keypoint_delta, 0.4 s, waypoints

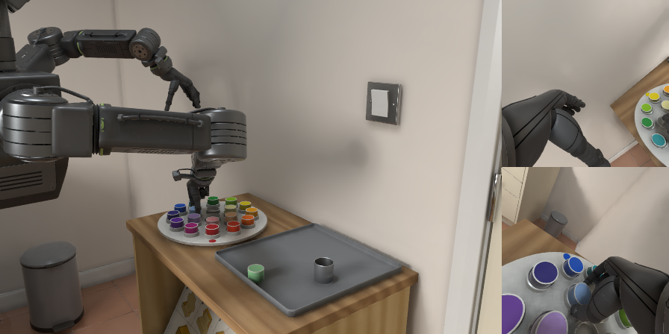R -160 447 1168, 0 100 0, -35 0 94, 20, tips 13 16 104, 13 61 105, 6 37 53, -8 35 47, -19 35 43. L -201 178 1300, 0 100 0, -82 0 -58, 81, tips 13 10 103, 18 -89 104, 3 -90 105, -11 -90 102, -24 -88 86. Base. Camera 481, 0 27 96, 100 1 0

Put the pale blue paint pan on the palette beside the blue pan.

R510475485503500493497500507t500494500i500506500m500500503r500499503l500499502 L501500499499500501499500501 B500500500
